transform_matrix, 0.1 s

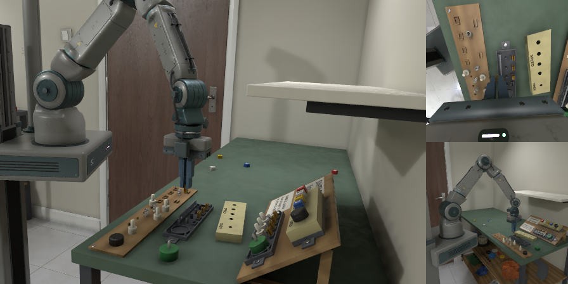R 453 -241 885, 0 0 -100, 93 -37 0, 5. Base. Camera 451 -1056 1164, 8 98 -20, 100 -7 6
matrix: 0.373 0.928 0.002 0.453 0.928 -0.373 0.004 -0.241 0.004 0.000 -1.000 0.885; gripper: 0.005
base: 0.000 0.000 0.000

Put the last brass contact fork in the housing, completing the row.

matrix: 0.373 0.928 0.006 0.470 0.928 -0.373 -0.001 -0.290 0.001 0.006 -1.000 0.877; gripper: 0.000
